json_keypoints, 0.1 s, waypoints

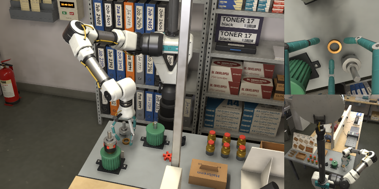R 477 -180 29, 0 0 -100, -82 -57 0, 67, tips 0 -40 200, 35 20 199, -35 20 199. Base. Camera 1714 72 1077, -84 -12 -53, -14 99 0
{"arm": {"points": [477.0, -179.8, 149.1, 513.4, -155.0, 29.2, 441.4, -204.5, 29.0], "thumb": [0.0, -40.0, 199.5], "index": [34.8, 20.5, 199.3], "middle": [-34.6, 19.8, 199.2]}, "base": [0.0, 0.0, 0.000]}

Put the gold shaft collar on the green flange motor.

{"arm": {"points": [473.0, -185.4, 147.3, 510.4, -163.6, 27.1, 434.3, -207.2, 27.6], "thumb": [0.0, -40.2, 199.5], "index": [35.1, 20.6, 199.4], "middle": [-34.7, 19.7, 199.4]}}
